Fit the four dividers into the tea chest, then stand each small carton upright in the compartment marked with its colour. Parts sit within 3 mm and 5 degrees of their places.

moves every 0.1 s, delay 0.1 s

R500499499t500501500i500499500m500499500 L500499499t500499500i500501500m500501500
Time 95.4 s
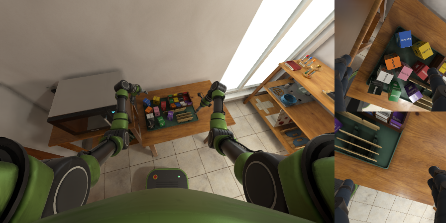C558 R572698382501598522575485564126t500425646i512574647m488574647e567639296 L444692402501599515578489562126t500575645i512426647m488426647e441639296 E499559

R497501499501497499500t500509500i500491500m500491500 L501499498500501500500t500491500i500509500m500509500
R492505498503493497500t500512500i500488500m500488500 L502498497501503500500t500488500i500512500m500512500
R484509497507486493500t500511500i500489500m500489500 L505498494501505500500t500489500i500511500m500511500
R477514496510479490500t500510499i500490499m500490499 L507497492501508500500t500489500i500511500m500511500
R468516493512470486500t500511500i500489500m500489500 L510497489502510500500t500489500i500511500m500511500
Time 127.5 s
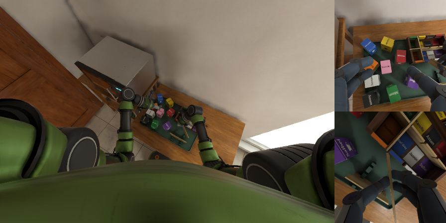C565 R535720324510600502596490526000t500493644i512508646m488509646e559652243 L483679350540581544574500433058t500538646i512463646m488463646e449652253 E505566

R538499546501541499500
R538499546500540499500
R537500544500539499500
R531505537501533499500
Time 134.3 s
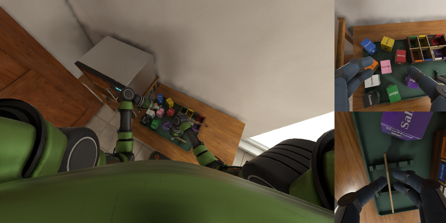C565 R518731306505600508552490585010t500486645i512513646m488513646e560652241 L483679350540581544574500433058t500538646i512463646m488463646e449652253 E505566

R499500499500499500500
R500500499
hold
R500503499
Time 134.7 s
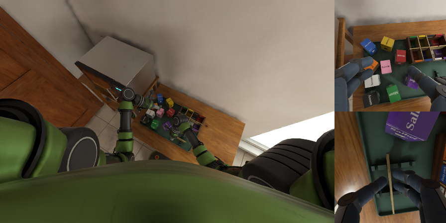C565 R517731305505600509550490586010t500486645i512513646m488513646e560652241 L483679350540581544574500433058t500538646i512463646m488463646e449652253 E505566

R501509500
R501515500
R501519500
R500517500
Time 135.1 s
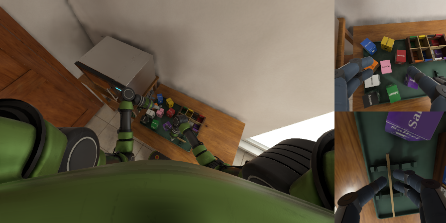C565 R518734306505600508550490586010t500486645i512513646m488513646e560652242 L483679350540581544574500433058t500538646i512463646m488463646e449652253 E505566

R500512499
hold
hold
hold
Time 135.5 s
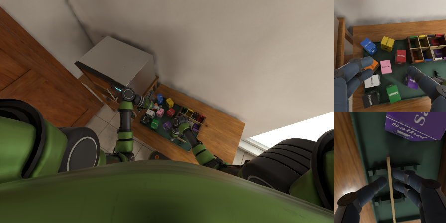C565 R518738306505600508550490586010t500486645i512513646m488513646e560652243 L483679350540581544574500433058t500538646i512463646m488463646e449652253 E505566

hold
Rt500504500i500495500m500496500
hold
Rm500496500
Rt500504500i500495500m500495500
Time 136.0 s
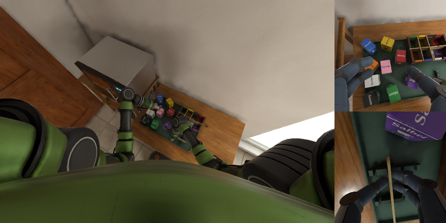C565 R518738306505600508550490586004t500489645i512510647m488510646e560652243 L483679350540581544574500433058t500538646i512463646m488463646e449652253 E505566

Rt500502500i500495500
Rt500499500i500499500m500499500
Rt500506497i500496498m500496498
Rt500512494i500492496m500492496
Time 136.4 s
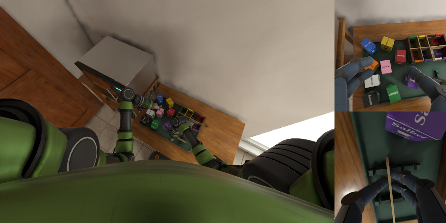C565 R518738306505600509550490586002t500489646i512508647m488508647e560652243 L483679350540581544574500433058t500538646i512463646m488463646e449652253 E505566

Rt500516492i500489494m500489495
hold
R500491500i500489495m500489495
R501476500
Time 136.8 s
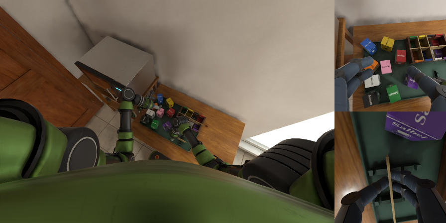C565 R518738306505600508550490586000t500491644i512507646m488507646e560652243 L483679350540581544574500433058t500538646i512463646m488463646e449652253 E505566

R506461504500505500500
R515453510500513500500
R525457518500523500500
R534470525500531500500
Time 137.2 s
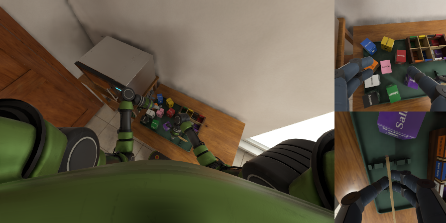C565 R520727308505600508556490582000t500491644i512507646m488507646e561652241 L483679350540581544574500433058t500538646i512463646m488463646e449652253 E505566

R541484529500536500500
R544493532500538500500
R545497533500540499500
R545499533500540499500
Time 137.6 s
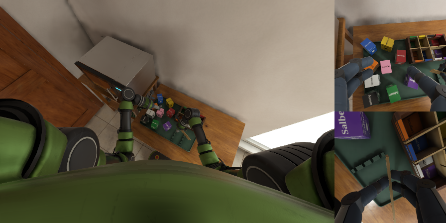C565 R532721317508600505583491555000t500491644i512507646m488507646e560652240 L483679350540581544574500433058t500538646i512463646m488463646e449652253 E505566

R545500532500540499500
R545500533501540499500
R545499533501540499500
R545499533501540499500
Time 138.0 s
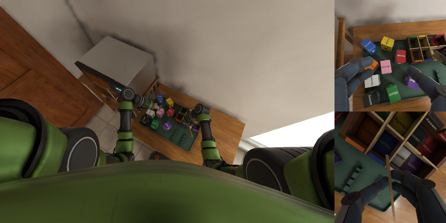C565 R547721327509600501598491515000t500491644i512507646m488507646e558652243 L483679350540581544574500433058t500538646i512463646m488463646e449652253 E505566

R545499533500540499500
R545499532500540499500
R541501530501536499500
R534505525501530499500
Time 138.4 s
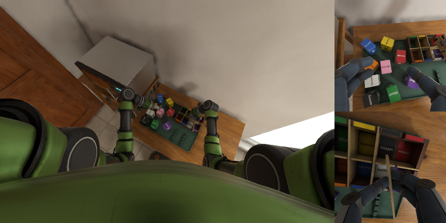C565 R561721338509599496595490472000t500491644i512507646m488507646e559652249 L483679350540581544574500433058t500538646i512463646m488463646e448652253 E505566

R524507517501521500500
R514505509501512500500
hold
hold
